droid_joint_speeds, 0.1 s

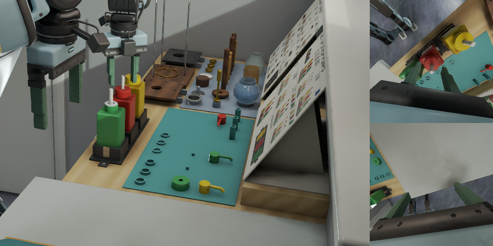R joints 138 53 -85 109 -70 107 -121, 443 -263 308, 0 0 -100, 0 -100 0, 110. L joints 138 60 -104 137 100 -85 -151, 352 236 171, 0 0 -100, 72 69 0, 50. Torso joints 407. Base. Camera 887 -1062 717, -24 87 -43, 95 30 6

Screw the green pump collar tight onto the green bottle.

[0.00, 0.00, 0.00, -0.01, 0.00, 0.00, -0.01, 0.00, 0.40, -0.16, 0.13, -0.26, 0.49, -0.20, 0.33, 0.54, -0.002, 0.000, 0.000, 0.00]
